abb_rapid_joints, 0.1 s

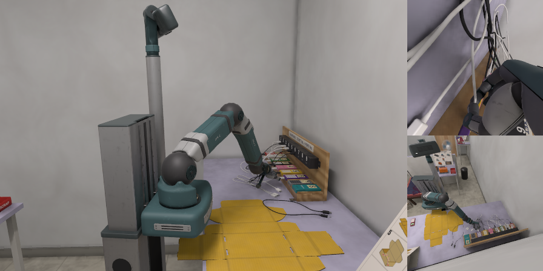R joints -59 59 88 -33 -71, 459 624 41, 82 28 -50, -32 95 0, 0, tips 18 38 106, 19 50 107, 6 44 72. Torso joints 590. Base. Camera 264 -845 580, -14 97 -20, 99 14 -3
MoveAbsJ [-59.5,59.2,87.6,-33.4,-70.8], vmax, fine, tool0;
g_MoveTo 0.0;
Set_thumb [17.8,38.3,106.5];
Set_index [19.3,50.3,107.5];
Set_middle [6.4,43.6,72.3];
Set_torso [589.6];
Set_base [0.0,0.0,0.0];

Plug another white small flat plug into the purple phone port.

MoveAbsJ [-59.3,59.4,87.0,-33.0,-70.9], vmax, fine, tool0;
g_MoveTo 0.1;
Set_thumb [20.7,57.7,93.8];
Set_index [24.1,33.1,94.0];
Set_middle [6.4,43.6,69.3];
Set_base [0.1,0.0,0.0];
